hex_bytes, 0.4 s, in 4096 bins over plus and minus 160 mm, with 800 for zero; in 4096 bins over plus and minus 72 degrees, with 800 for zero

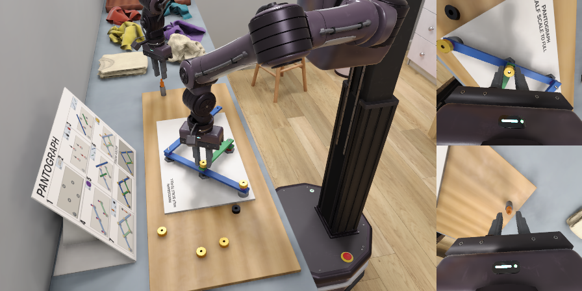R -243 657 1244, 0 100 0, -77 0 63, 29. L -65 687 768, -1 100 0, -95 -1 30, 23. Base. Camera 1541, -2 63 77, 100 3 0

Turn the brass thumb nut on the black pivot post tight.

800800800800800800BD3800800800800800800A94800800800
